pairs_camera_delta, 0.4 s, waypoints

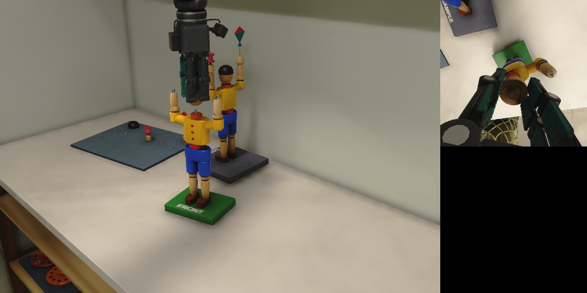R -56 -124 1047, 2 92 39, 29 36 -89, 35. Base. Camera 598, -3 -92 -39

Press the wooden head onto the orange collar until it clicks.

position x=+1 y=+11 z=+5 grip=-10 | base forward=+0 left=+0 turn_left=+0.0
